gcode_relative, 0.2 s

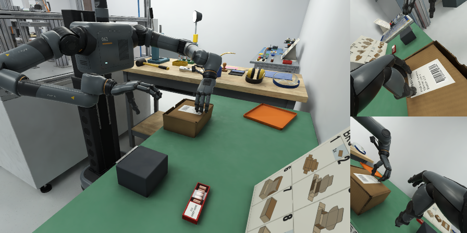R 490 -191 983, 61 30 -74, 67 31 68, 96, tips 17 -13 122, 29 106 123, 6 107 125, -18 107 121. L 618 35 918, -1 -2 -100, -25 97 -1, 38, tips 17 -19 124, 26 -74 124, 6 -74 124, -15 -74 121. Base. Camera 948 -728 1275, -47 76 -44, 84 54 3

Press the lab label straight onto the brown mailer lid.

T2 G91 G1 X-0.2 Y0.5 Z-10.7 A0.0 B0.0 C0.0 S38.6
